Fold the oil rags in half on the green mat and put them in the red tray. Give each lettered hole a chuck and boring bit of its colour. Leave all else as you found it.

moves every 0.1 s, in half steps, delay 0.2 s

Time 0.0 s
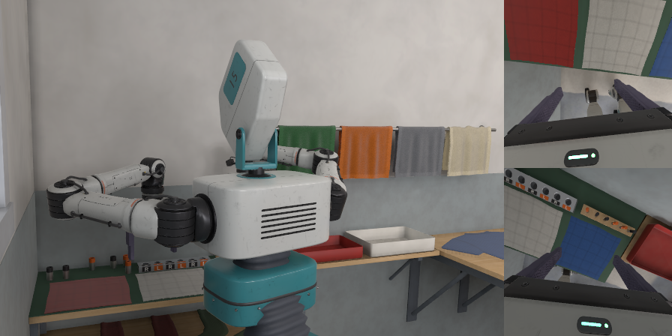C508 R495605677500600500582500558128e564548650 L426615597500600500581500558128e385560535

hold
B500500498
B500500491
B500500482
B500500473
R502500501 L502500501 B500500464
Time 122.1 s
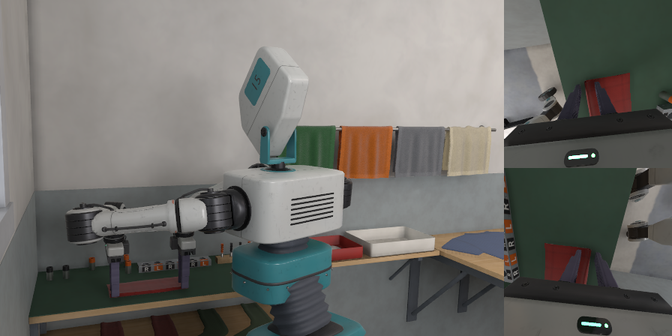C508 R445650626497600507535508407034e508562661 L393651607497600507465492593034e399574527

R500508500 L500510500
hold
hold
R500500500500500500495 L501502498500500500495
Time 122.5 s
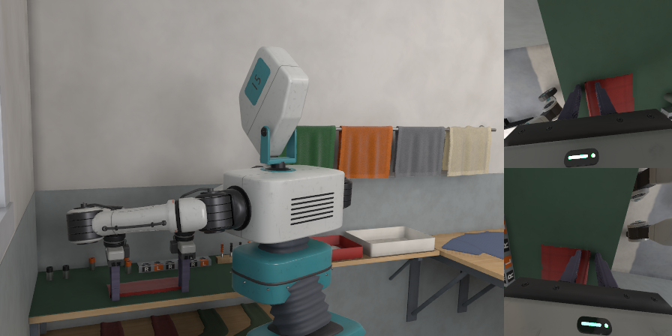C508 R445653626498600506535507406034e507565661 L393653607498600507465493593034e399574528

hold
hold
hold
R500500500500500500495 L500502500500500500495
L499502502
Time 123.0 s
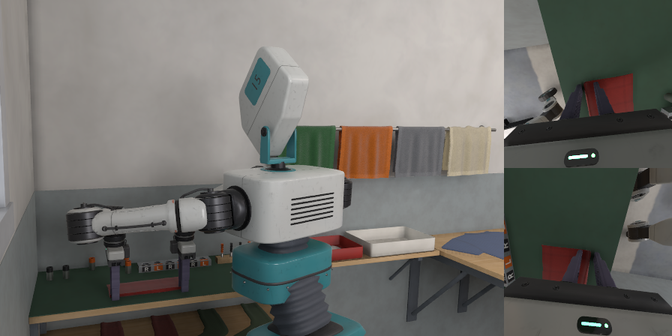C508 R445653626498600506535507406029e507565661 L393653607497600507465493593029e399574528

R499500502500500500495 L499502502500500500495
R499500504 L499502504
R499500504500500500495 L499502504500498500494
R497500503
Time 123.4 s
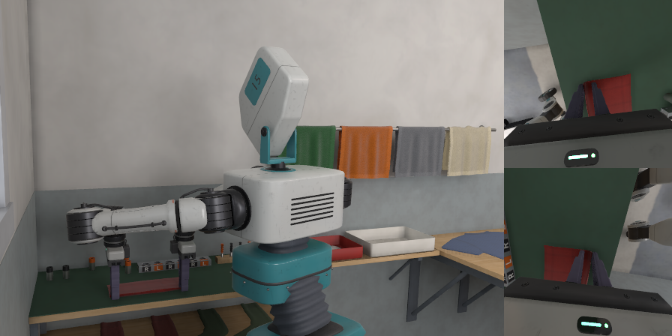C508 R445653626498600506535507406019e508564661 L393653607497600507465493593019e399574529

R497502503500500500496 L499502504500500500496
R499502502
R499502504500500500497 L498502506500500500497
L498502506
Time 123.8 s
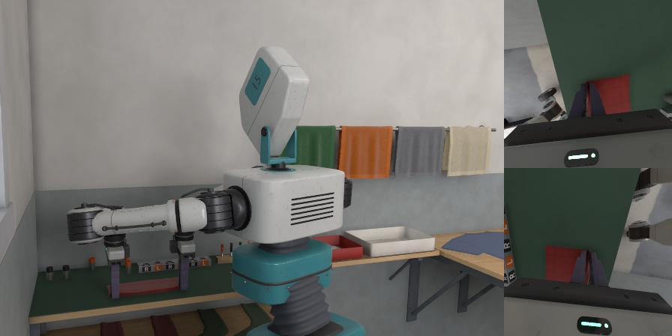C508 R445653627498600506535507406010e508565661 L393653608497600507464493593010e399575529

R498502506500500500495 L497506507
L497506507
R498500506 L497504507
L497504507
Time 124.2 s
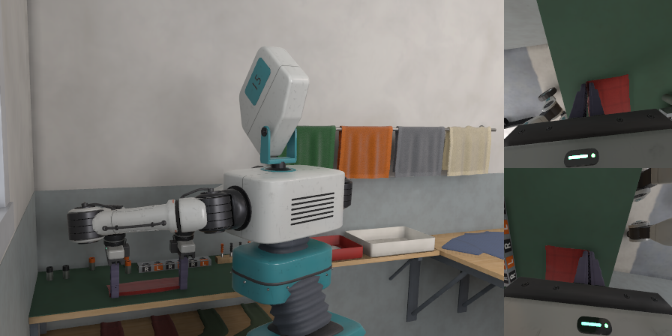C508 R445653628497600507535507406002e508565661 L393653608497600506464493593007e399574530

R499502504 L497506507
hold
hold
hold
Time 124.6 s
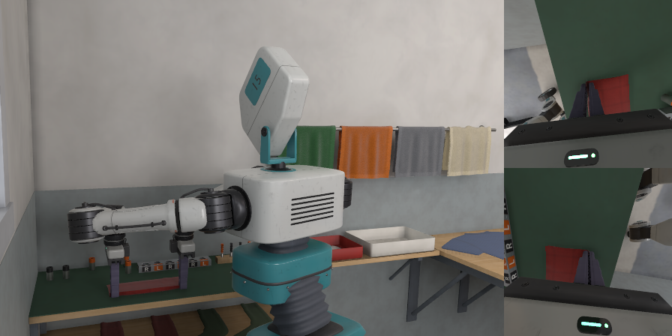C508 R444653628497600507535507407002e508565661 L392653609497600506464493593007e399575531

R499500502
hold
R499500504
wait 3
R497490503 L498492506
R498478506 L496480509
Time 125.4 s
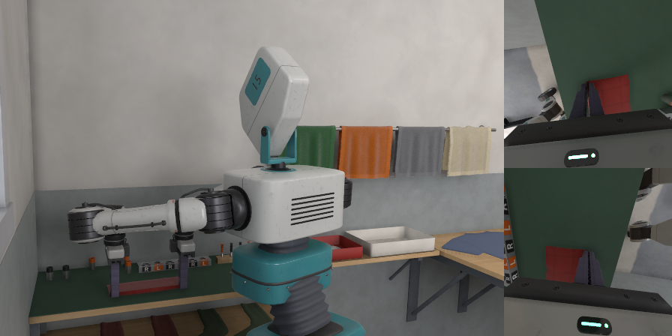C508 R444653629497600507535507406002e508565661 L392653609497600506464493593007e399575531

R497470507 L496472509502502501495
R498468506 L497468507
R498464506 L497464507
R497462507502500501500 L497462507
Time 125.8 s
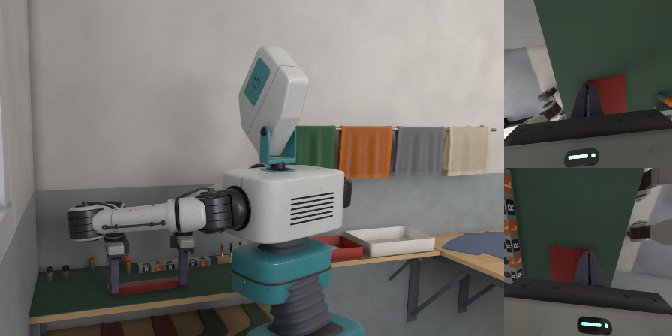C508 R444649630497600506535507406002e509562662 L392649610497600507465493593004e399573531

R498460510 L497458507502500501500
R499458508503498499500 L499456508
R500454511 L500454511502498501500
R504452512502500501500 L502452511502498501500
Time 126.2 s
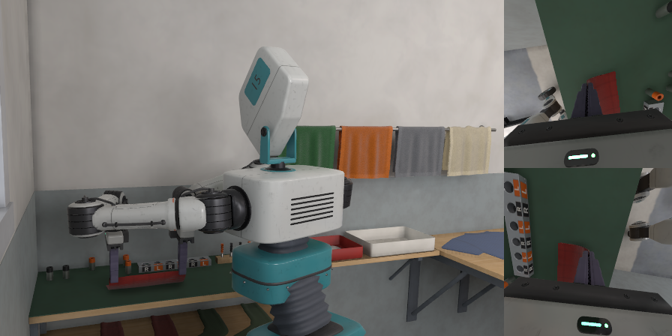C508 R443642631497600507535508407002e509558662 L391642611497600507465492593002e398571532

R505450515502500501500 L506452513
R509452514504498501500 L510452512504500501500
R513452516 L515452512504498501500
R521452519504498501500 L521452512504496501500
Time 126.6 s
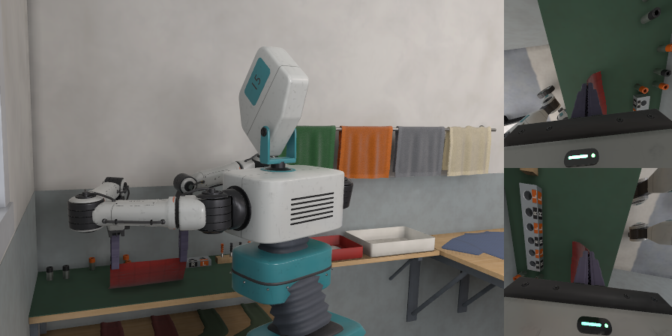C508 R444631634497600509535510407002e511552663 L392632614496600509464491593002e398567533

R526456523504496500500 L528454517504496501500
R530460522504496500500 L534460517504498501500
R536464523502496501500 L539464515504496501500e501482513
R541470522502496501500 L544468515504496501500e502478511
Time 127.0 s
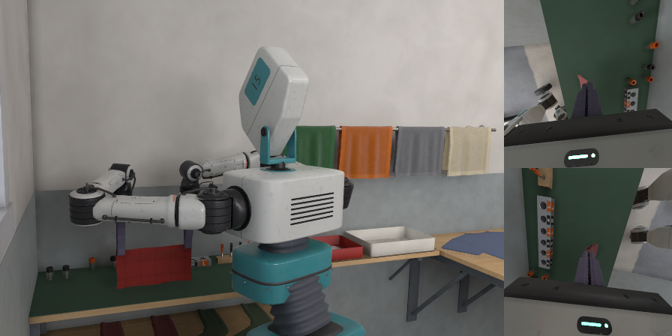C508 R448619638495599512537513408002e517546667 L396620617495599512462487592002e398564535

R543474521504496500500e542476520 L547474516504496501500e502484516
R545478522504496500500e544474519 L548480514504496500500
R545480524502496501500 L549482512503494499500
R545484524502496501500 L548482514502494501500
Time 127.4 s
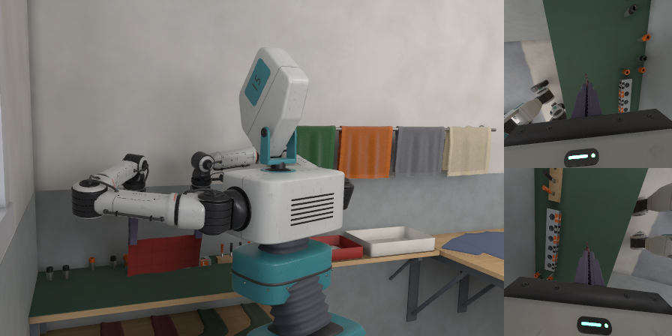C508 R457612643494599514540516410002e525541672 L406613621493599514460484590002e399560538

R543486521503496499500 L546484515
R542488518503494499500 L546488513504496501500
R540492520502494501500 L544492513
R540494520502496501500 L543494512502496501500
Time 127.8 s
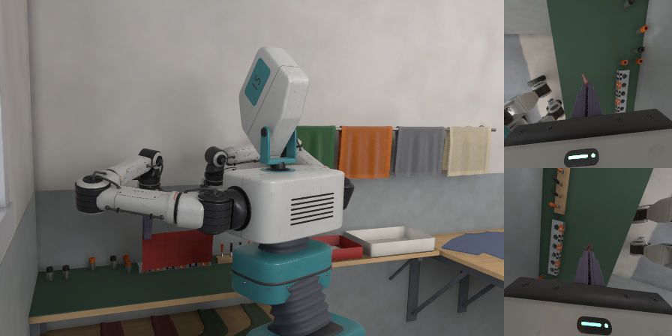C508 R466609649492598516543518411002e536538677 L416609624492598516457482589002e399558543

R536494518 L541496511502496501500
R534496517503496499500 L537496510502496501500
R533498515 L535496509
R531498514500496500500 L533498508500496500500
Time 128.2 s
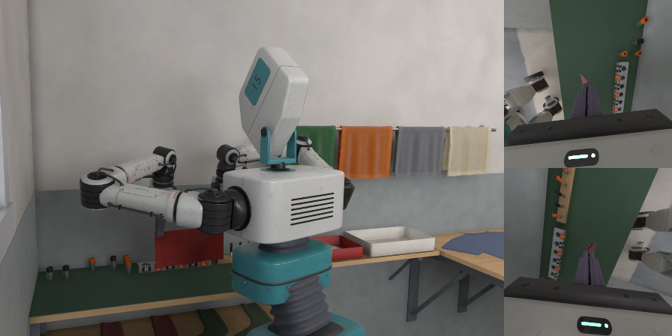C508 R475607653491598517545519413002e545538680 L426607627490598517454480587002e400557549

R527498513500496500500 L529498507502496501500
R524500511 L525500507
R515500506 L516500504
hold
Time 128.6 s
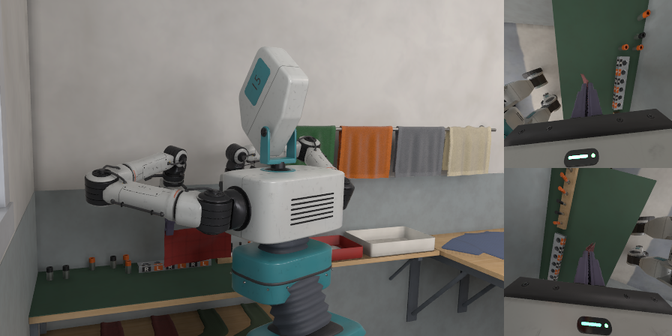C508 R482606656490598517548520415002e553538683 L433607629490598518452479585002e402555554

hold
R498500499502500501500
L500500500500498500500
R500500500
